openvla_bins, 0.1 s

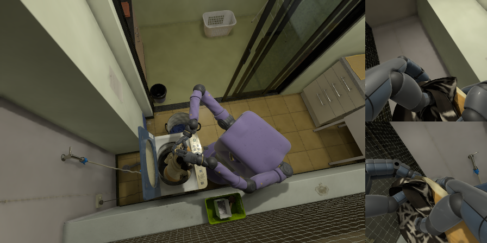R -8 204 1066, 13 99 -9, -99 12 -7, 49, tips 17 20 106, 26 85 106, 7 85 106. L -24 182 1011, -81 -11 58, 54 23 81, 2, tips 13 -26 106, 26 -43 108, 7 -43 108. Camera 2440, 1 -36 -93

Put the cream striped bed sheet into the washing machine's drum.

128 128 128 128 128 128 150 128 125 128 128 127 128 128 132 128 128 128 128 128 128 128 0 128 128 128 128 128 128 128 128 128
